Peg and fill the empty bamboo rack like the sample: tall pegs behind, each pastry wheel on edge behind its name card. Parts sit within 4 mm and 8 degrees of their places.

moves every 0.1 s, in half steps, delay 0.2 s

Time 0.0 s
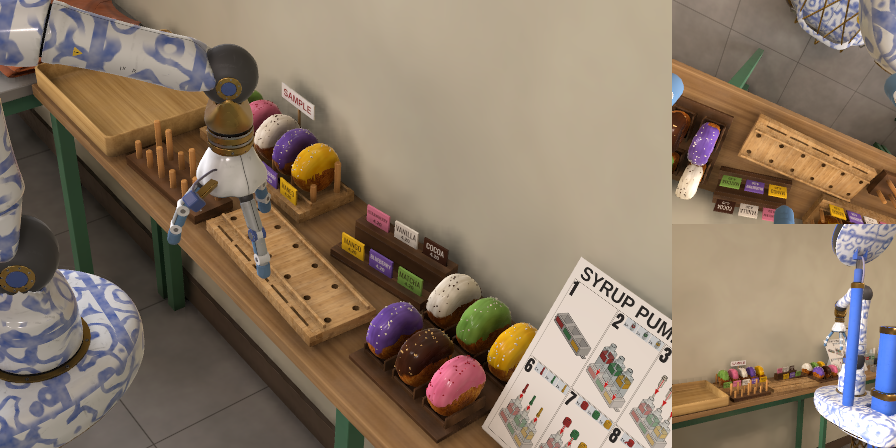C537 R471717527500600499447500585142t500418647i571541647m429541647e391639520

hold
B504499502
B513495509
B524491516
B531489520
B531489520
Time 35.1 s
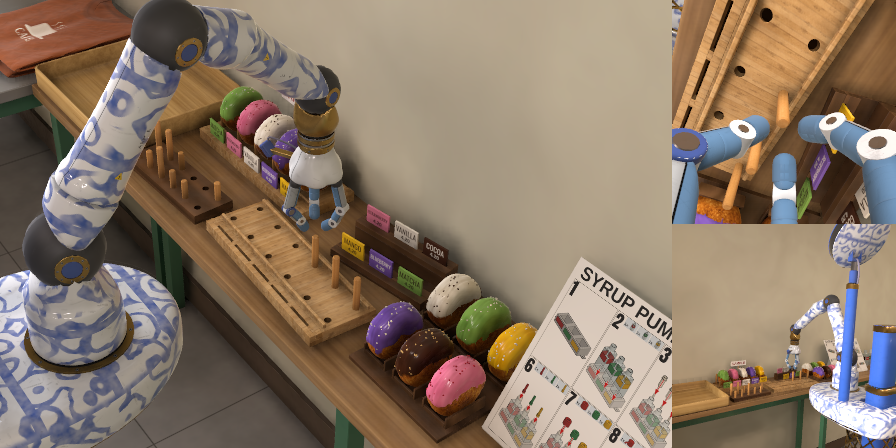C537 R498755594501600499584500554024t500479647i518510647m483510646e448649546

R423480570
R416496575
R415500576
R413500575
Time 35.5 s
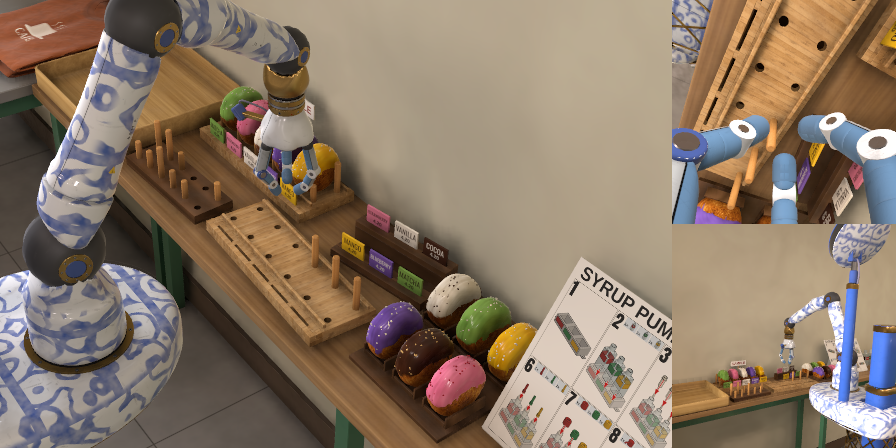C537 R483749608501600499584500554024t500479647i518510647m483510646e441647550

R416500575501500501500
R416500575
R415500576
R415500576501500501500
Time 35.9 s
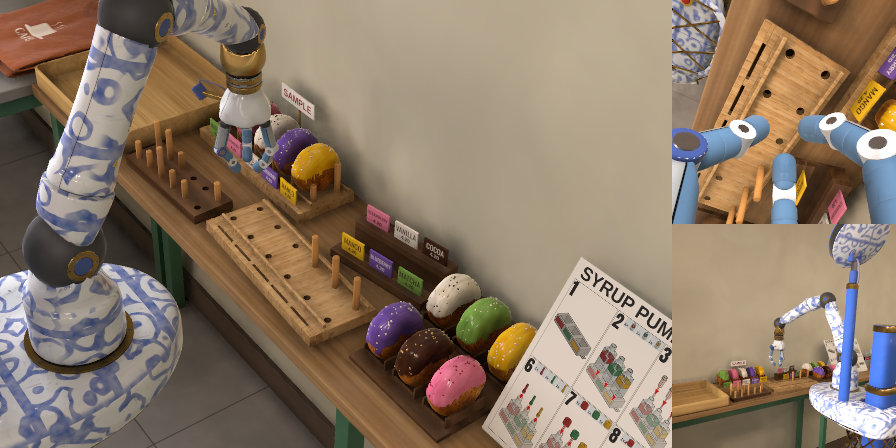C537 R465749624501600499584500554024t500479647i518510647m483510646e438648557

R416500575
R416500575e494522547
R413500575501500501500
R418508573
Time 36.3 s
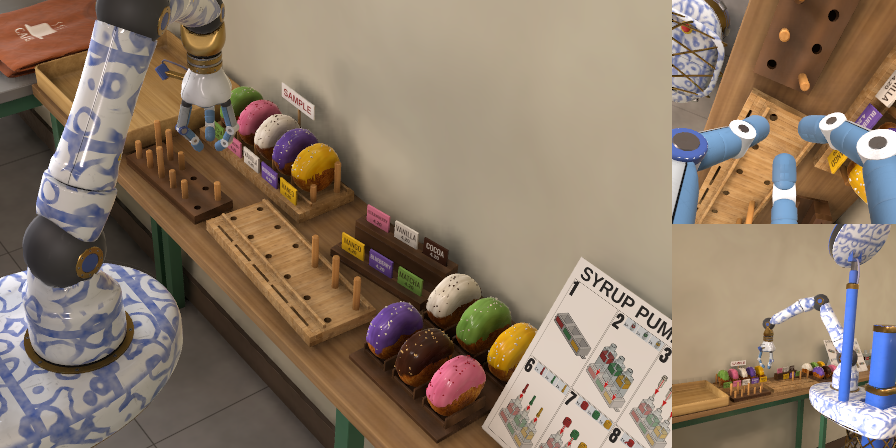C537 R447749640501600499584500554024t500479647i518510647m483510646e436652567

R419520572
R429538565
R441556552
R462560533
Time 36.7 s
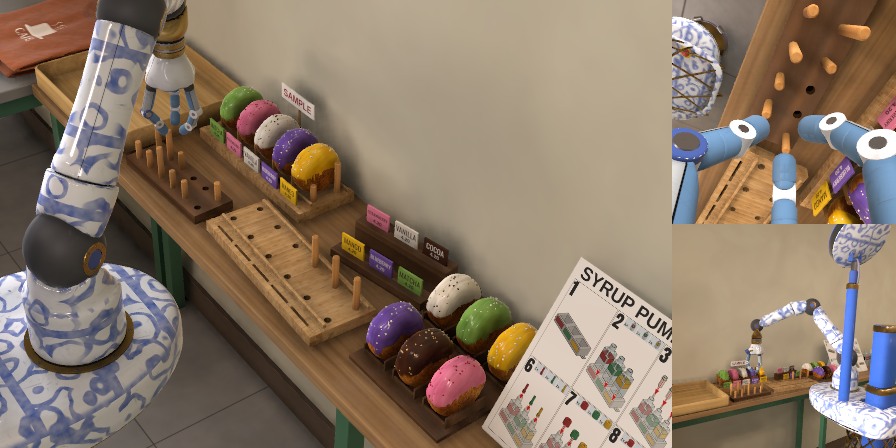C537 R431753655501600499584500554024t500479647i518510647m483510646e432660580

R482550516
R496532504
hold
R501502499
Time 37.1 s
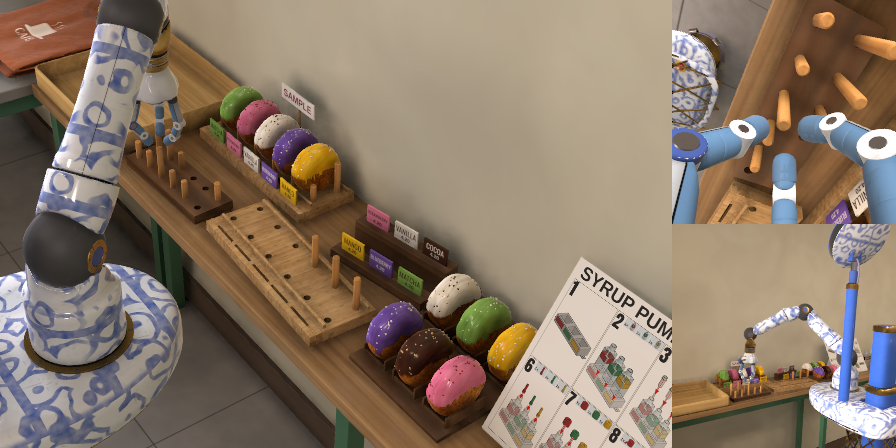C537 R425763660500600499584500554024t500479647i518510647m483510646e431666587

hold
hold
R500512500
R500526500
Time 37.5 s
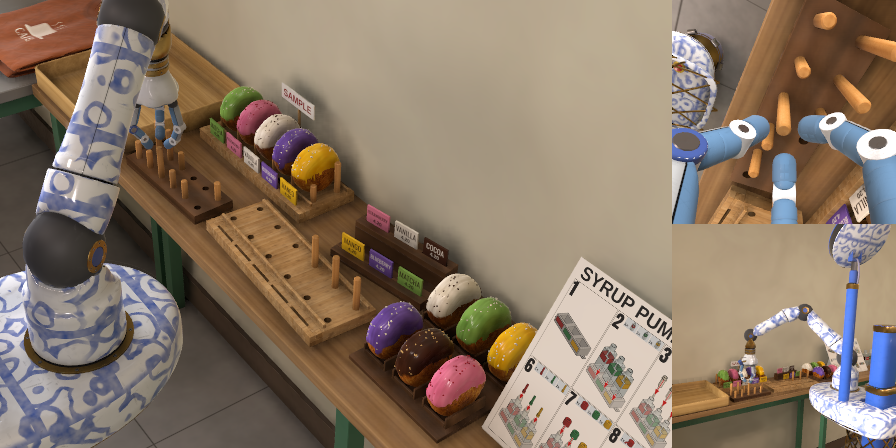C537 R426764660500600500584500554024t500479647i518510647m483510646e431666587

R500532500
R501530499
R500518500501500501500
R499506499
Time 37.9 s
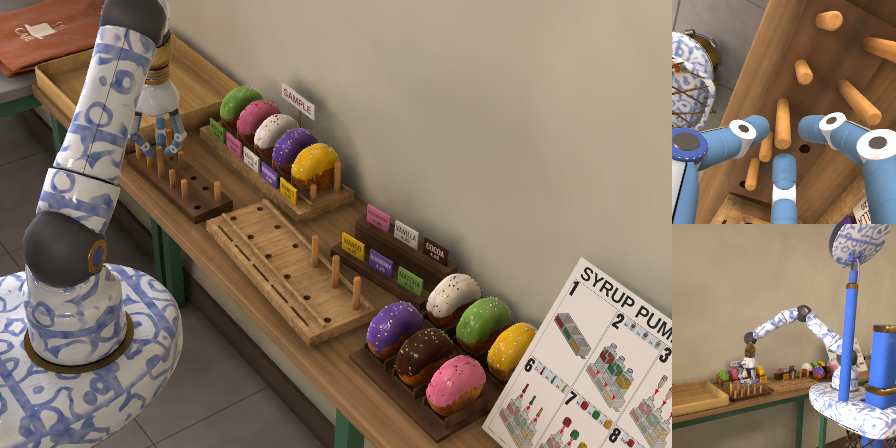C537 R426770660500600500584500554024t500479647i518510647m483510646e431668589

hold
hold
Rt500504500i498499500m501499501
Rt500506500i496498500m503498501
Rt500506500m504498500
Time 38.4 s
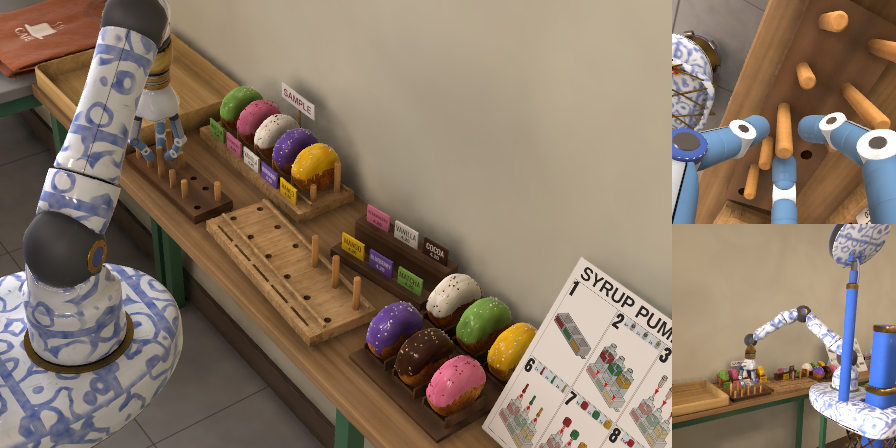C537 R425771660500600500584500554024t500480647i518510647m483510646e432668589

Rt500506500i496497500m505497500
Ri496497500m505497500
Rt500502499i498499499m502499499
Rt500505498i494497497m506496497
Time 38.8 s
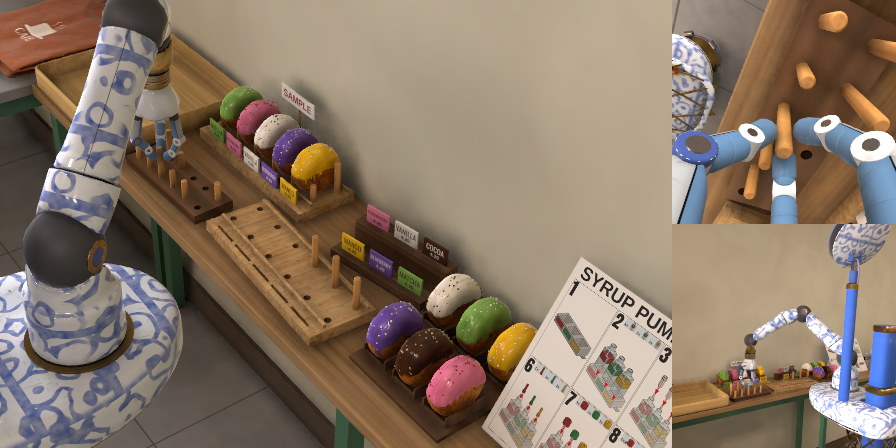C537 R425771660500600500584500554013t500487647i513508647m487508647e432668589

Rt500507496i491495495m508495495
R500498500t500507497
R500486500
R500470500
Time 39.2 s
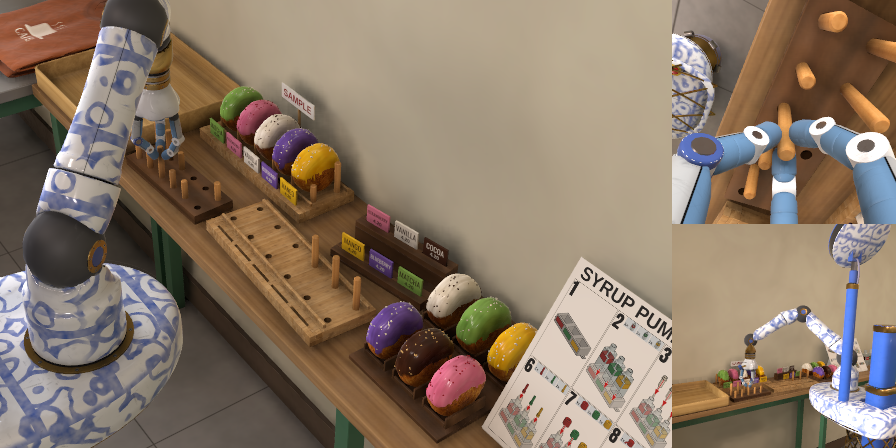C537 R425771660500600500584500554008t500490646i511506646m489506646e432668589

R503456497
R507446493
R525440480
R548440463
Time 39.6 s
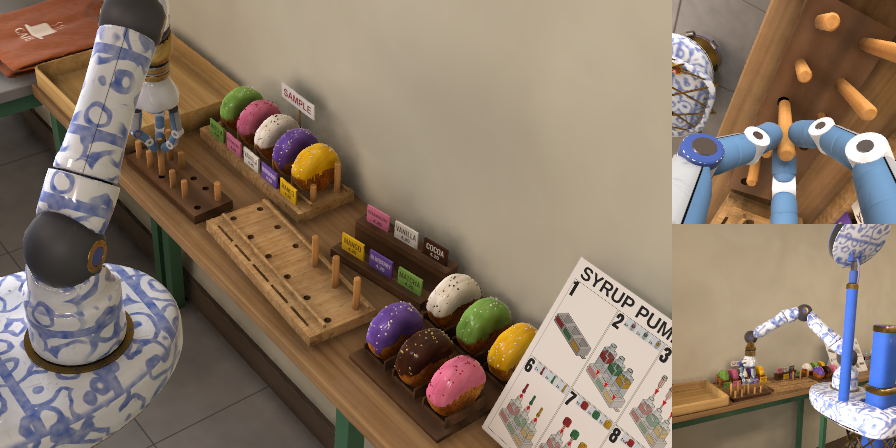C537 R426764659500600500584500554007t500490646i511506646m489506646e431664586

R569458447
R577480438
R581494434
R585498432e529478450
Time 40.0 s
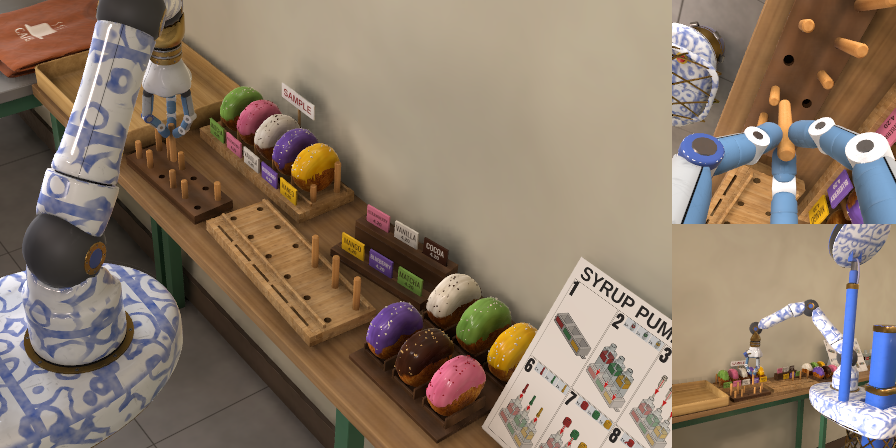C537 R437754651500600501584500554007t500490646i511506646m489506646e435657575

R585500432499500499500e528482452
R584500434
R582500432
R582500432
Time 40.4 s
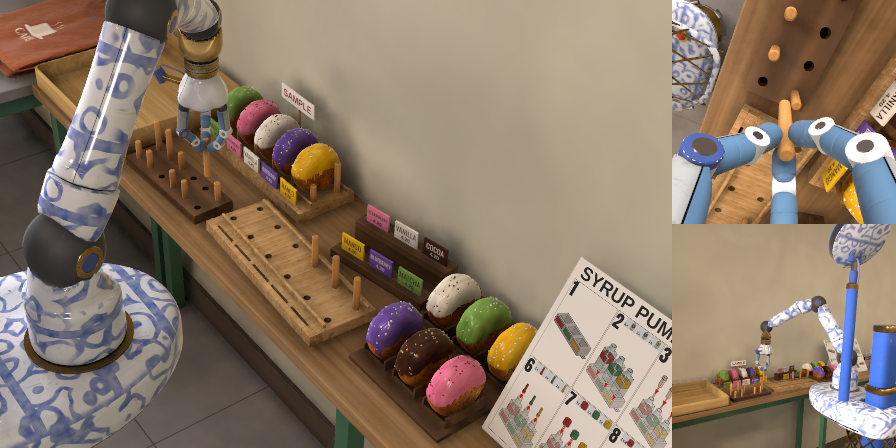C537 R454753636500600501584500554007t500490646i511506646m489506646e440652564

R584502434
R584506434
R582512432
R581518434
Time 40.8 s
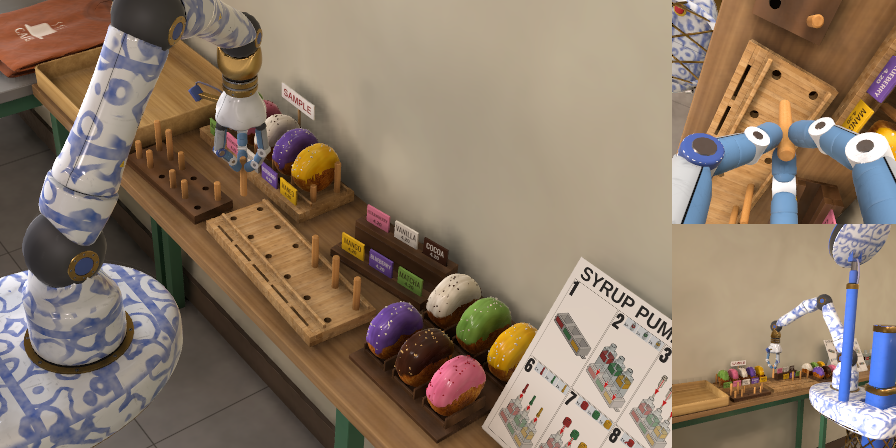C537 R471754622500600500584500554007t500490646i511506646m489506646e444650556

R573528442
R560534452
R539534468
R518530484
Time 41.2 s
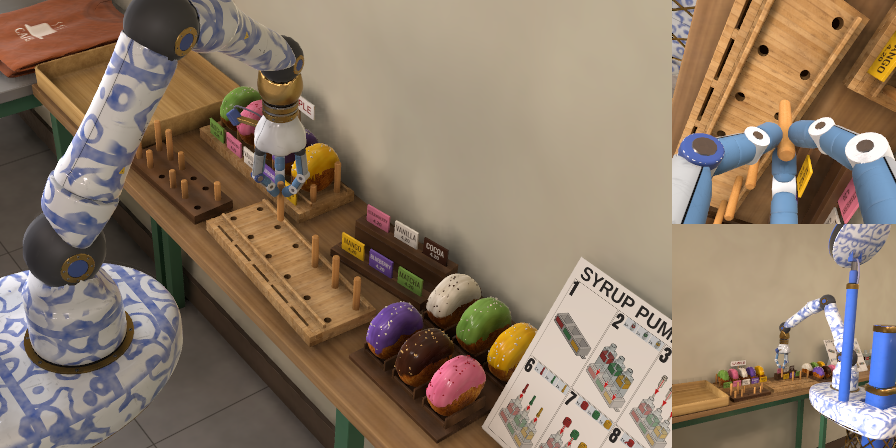C537 R487758609499600500584500554007t500490646i511506646m489506646e450652552

R506518497
hold
hold
hold
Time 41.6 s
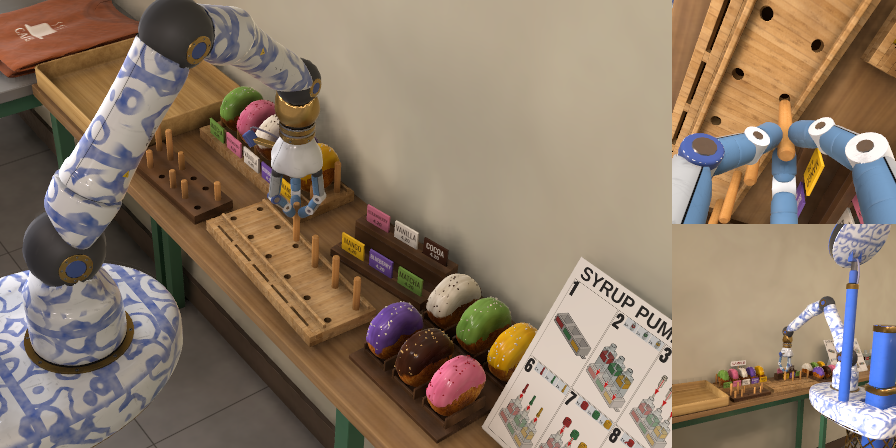C537 R491764606500600500584500554007t500490646i511506646m489506646e452653553

R499500499
R499504499501500499500
R499508499
R499510499
R500510500
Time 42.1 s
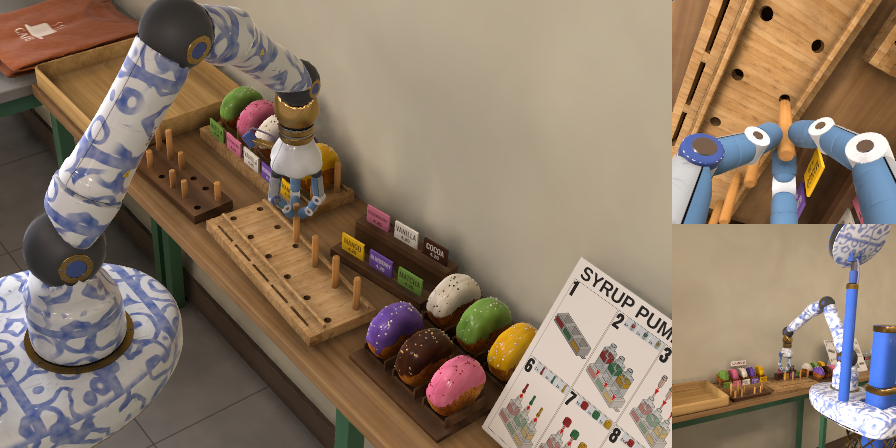C537 R491764606500600501584499554007t500490646i511506646m489506646e452653553

R500510500
R500510500
R500510500
R500510500i492497496m508497496
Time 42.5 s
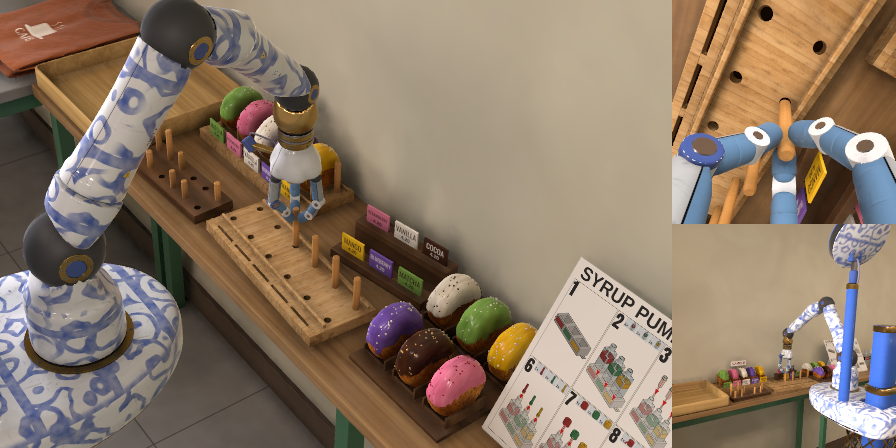C537 R491766606500600500584499554007t500490646i511506646m489506646e453654554

R500510500
R500512500
R500512500
R500508500
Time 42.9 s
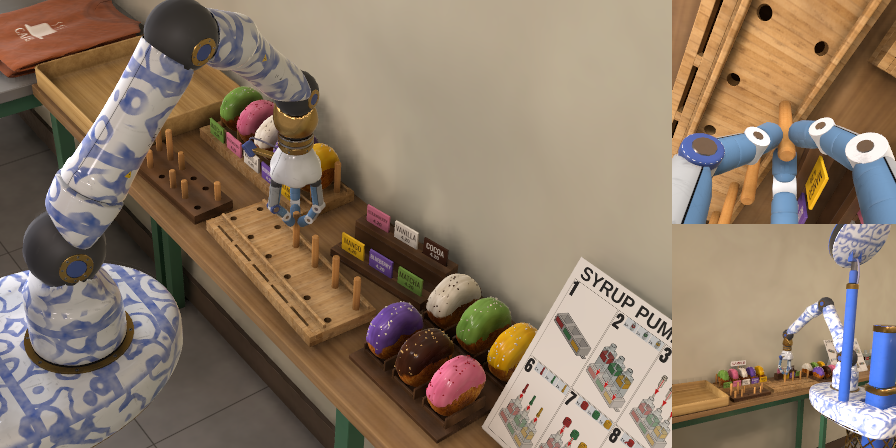C537 R491769606501600500584499554007t500490646i511506646m490507646e454655555

hold
hold
hold
Rt500503498i496498498m504498498
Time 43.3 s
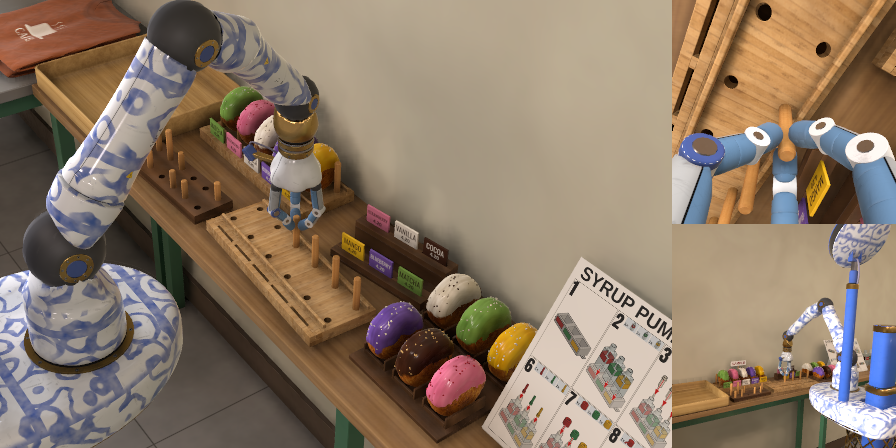C537 R491770606501600501584499554007t500490646i511506646m490507646e454655555

Rt500501500i499500500m501500500
Rt500499500i501500500m499500500
Rt500498500i501501500m499501500
Rt500498500i502501500m498501500
Rt500497500i502502500m498502500
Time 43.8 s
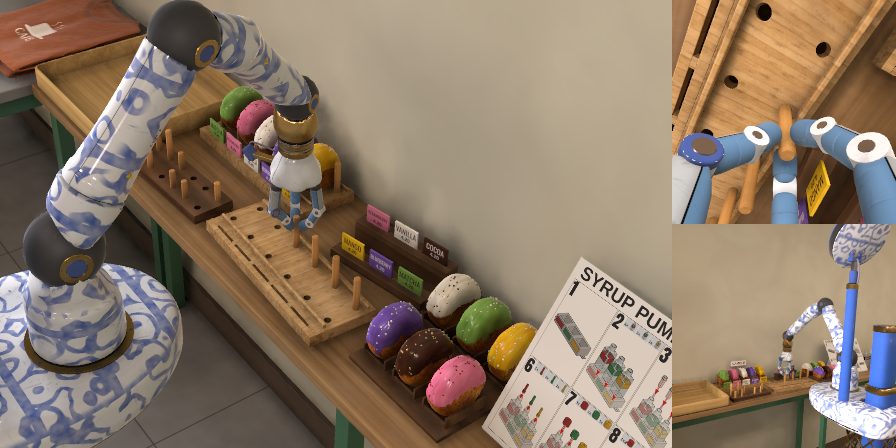C537 R491770606501600501584499554011t500489646i512507646m488508646e454655555

Rt500492500i505503500m495503500
Ri504502500m496502500
hold
Rm498500500
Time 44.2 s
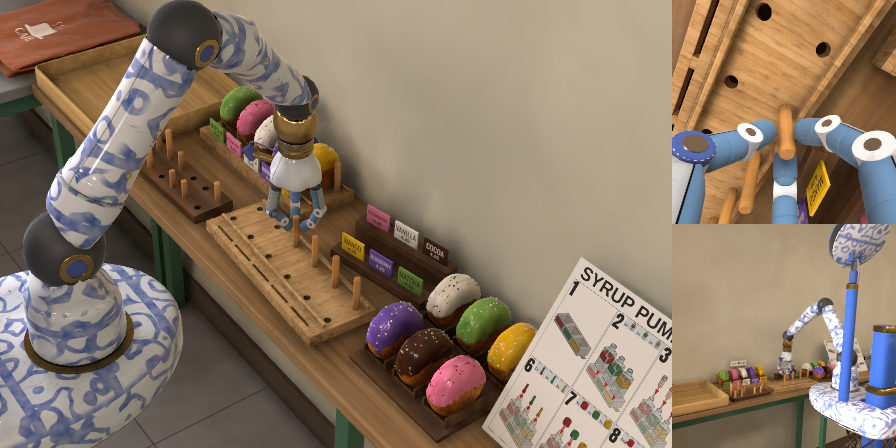C537 R491770606501600501584499554021t500482646i516510646m484510646e454655555

R500492500
R500476500
R497452503
R492428506
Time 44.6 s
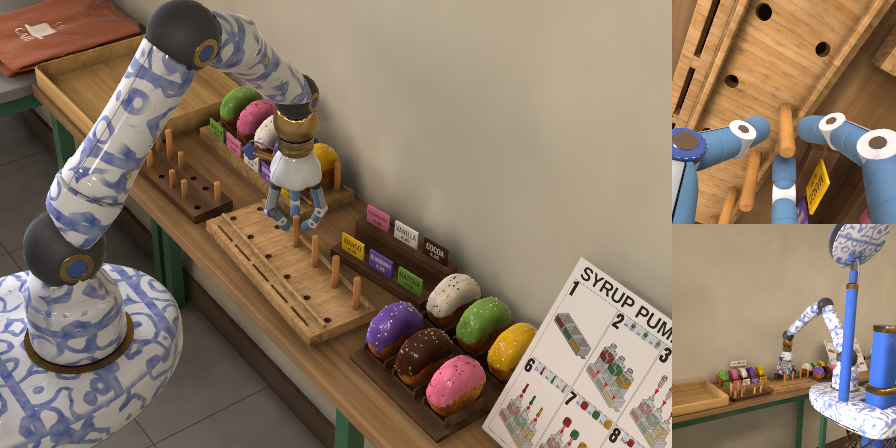C537 R491768606501600501584499554024t500480646i517510646m483510646e453654554

R479424522
R460444544
R443470564
R432490573e491506530
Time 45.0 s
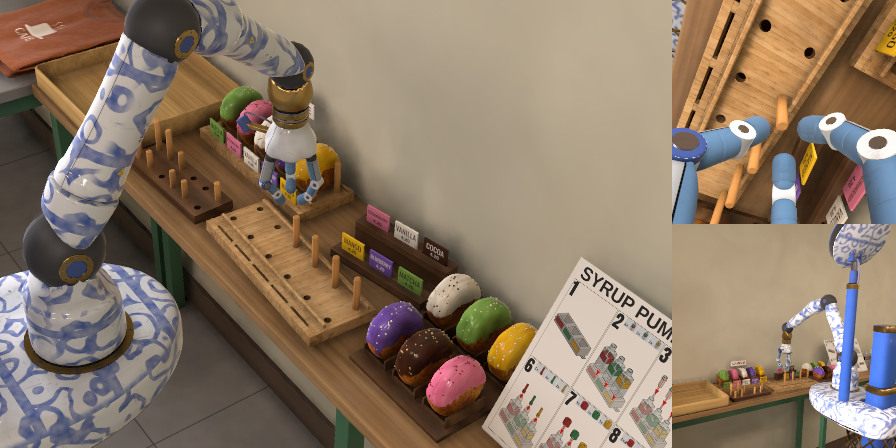C537 R487754611501600501584499554024t500480646i517510646m482510646e447650552

R429498576
R428500577
R426500579
R428500577
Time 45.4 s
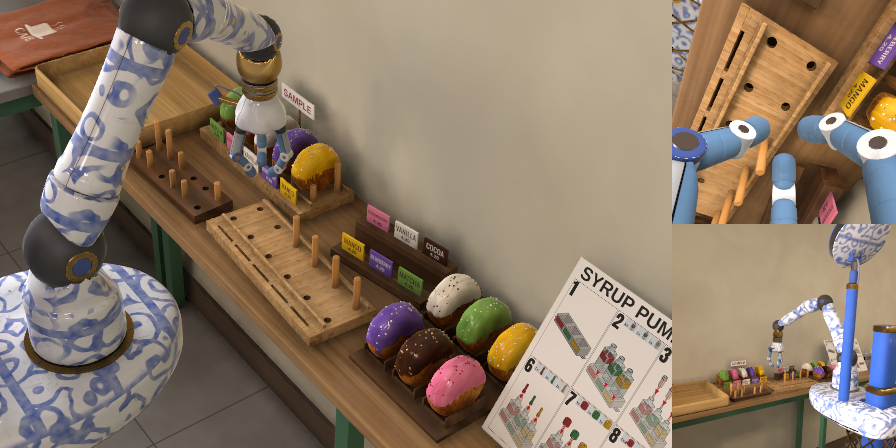C537 R472753627501600500584499554024t500480646i517510646m482510646e444652560

R428500577
R428500577501500501500
R429500576
R429500576
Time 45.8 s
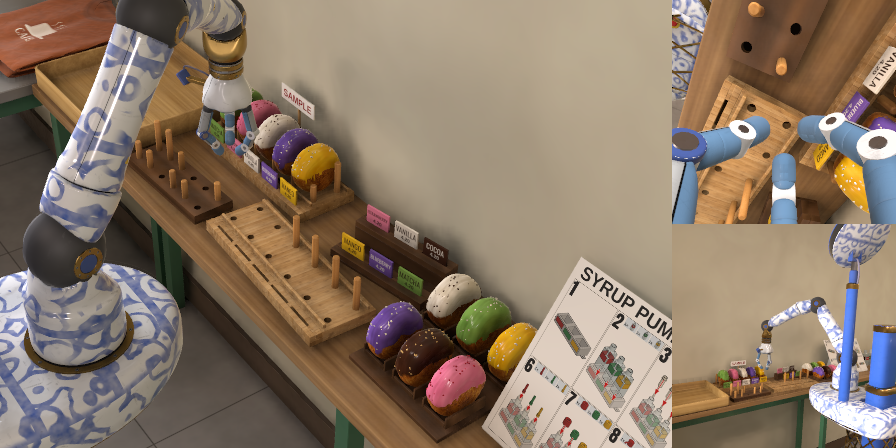C537 R457753643501600500584499554024t500480646i517510646m482510646e441656571

R428500577
R428500577
R429500576
R429500576
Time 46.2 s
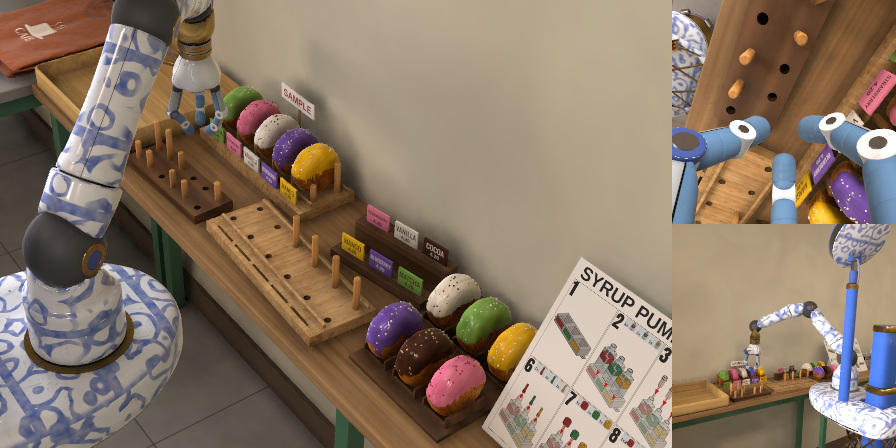C537 R442753660501600500584499554024t500480646i517510646m482510646e436664583

R439514566
R455540549501500501500
R475554529
R490546513
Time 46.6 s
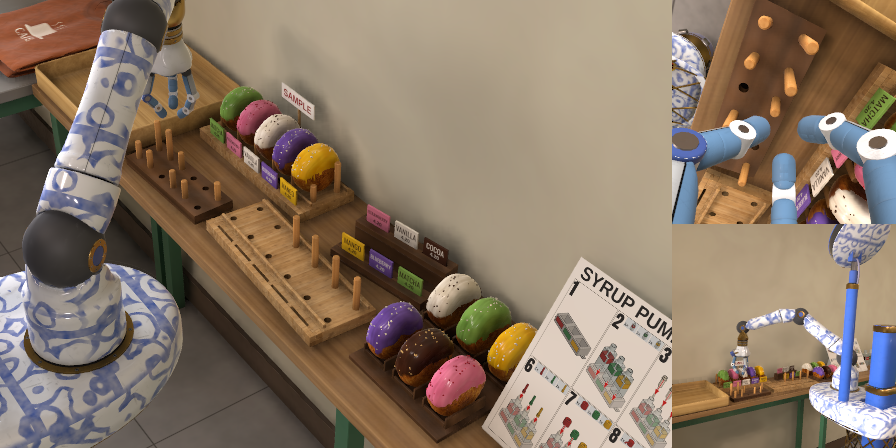C537 R429757673500600500584500554024t500480646i517510646m482510646e430674594

R497528503500500500500e507514507
hold
R501502499
hold
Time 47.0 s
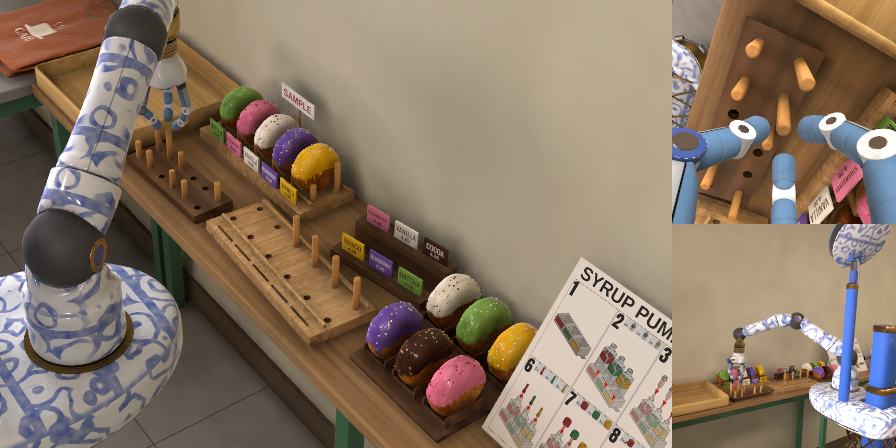C537 R428764675500600500584500554024t500480646i517510646m482510646e430678597

hold
R501512499
R501526499
R500532500
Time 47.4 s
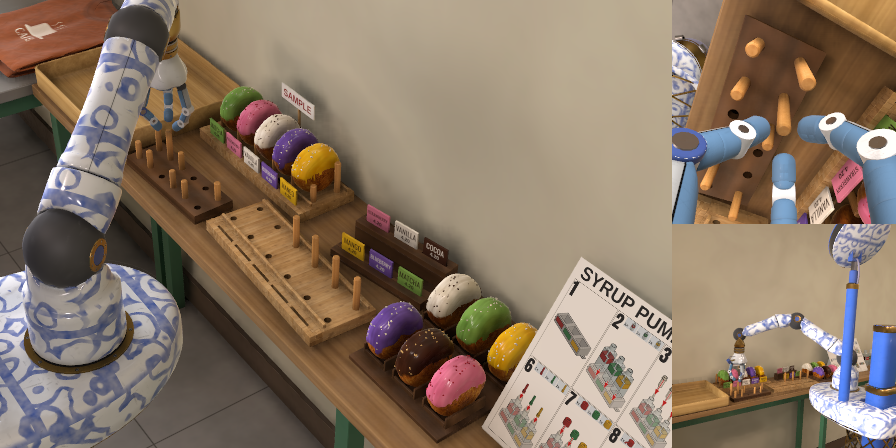C537 R428764675500600500584500554024t500480646i517510646m482510646e430678597

R500530500
R499518499
R500506500
hold
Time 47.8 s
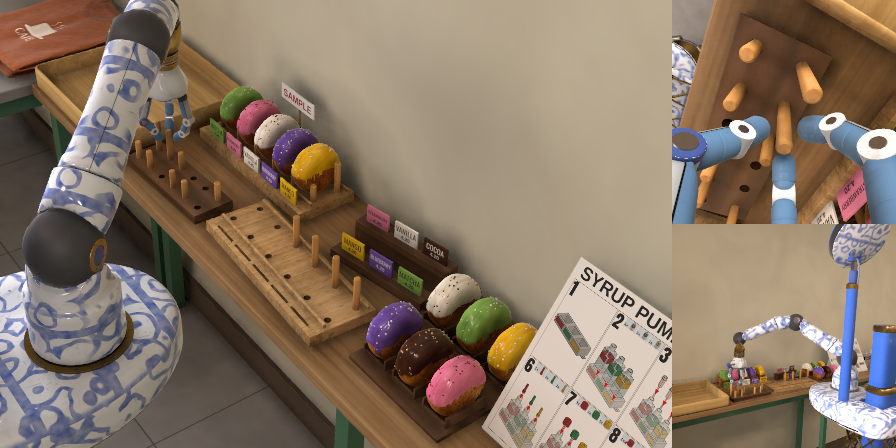C537 R428770675500600500584500554024t500480646i517510646m482510646e431680598

R501500499
hold
Rt500502500i498499500m502499500
Rt500504500i496498500m504498500
hold
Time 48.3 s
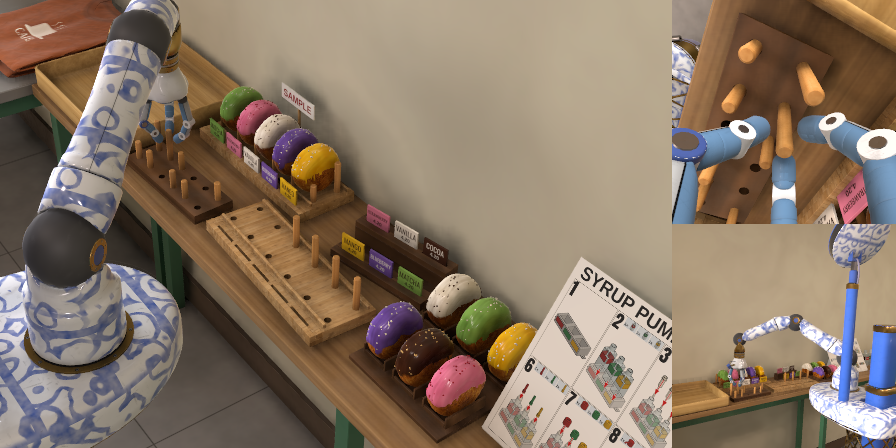C537 R428770675500600500584500554024t500480646i517510646m482510646e431680598

Rt500504500i496498500m504498500
Rt500504500i496498500m504498500
Rt500504500i496498500m504498500
Rt500501500i498499499m502498499
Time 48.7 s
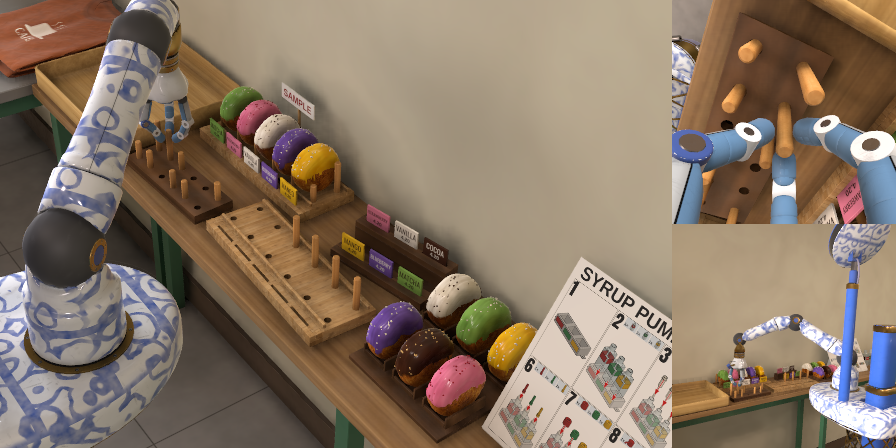C537 R428770675500600500584500554015t500485646i513508646m487508647e431680598

Rt500504498i494496497m506496497
R500496500t500506497i492495495m508495495
R500484500i493496496
R500468500
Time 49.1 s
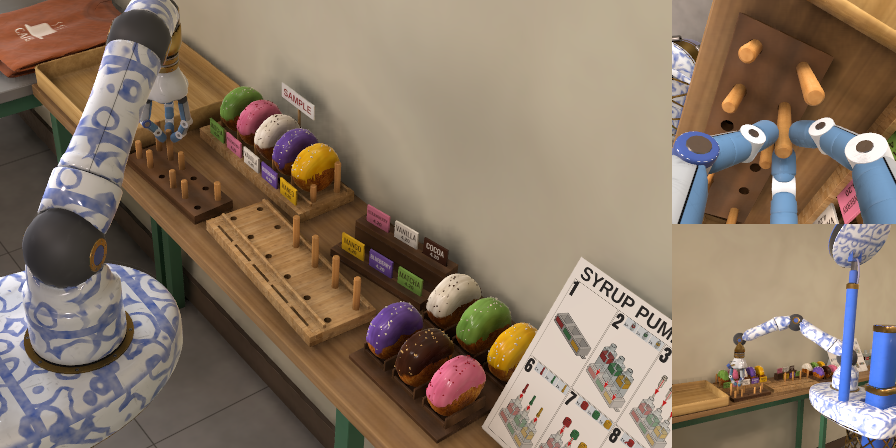C537 R428770675500600500584500554009t500487646i510506646m489506646e431680598

R501454499m507497497
R507446493
R526440473
R547442451
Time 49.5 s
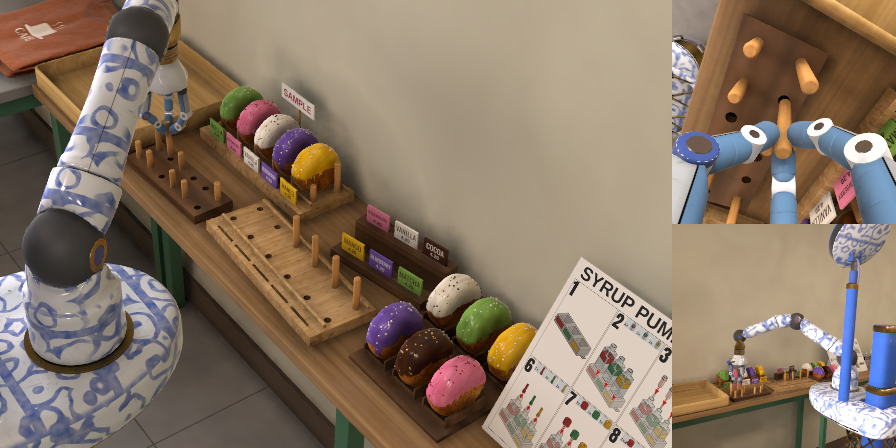C537 R428763675500600500584500554008t500488646i510506646m490506646e430677596

R567460434
R575484425
R579498421
R581500420
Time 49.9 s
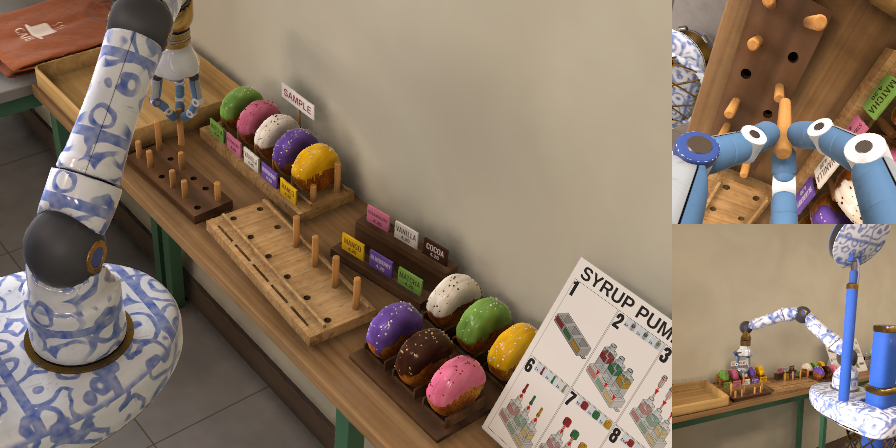C537 R439753664500600500584500554008t500488646i510506646m490506646e436665584

R579500421
R578500422e530472443
R578500422
R581502422
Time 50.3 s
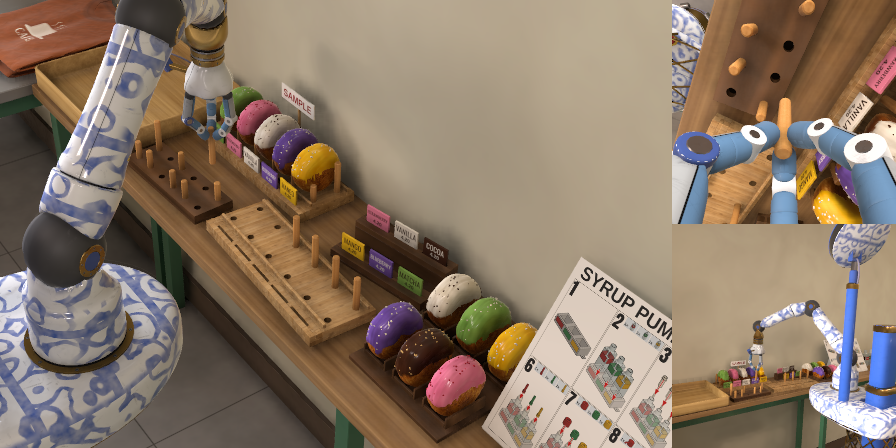C537 R455754647500600500584500554008t500488646i510506646m490506646e442658572

R578510422
R577518424
R570526431
R560534441
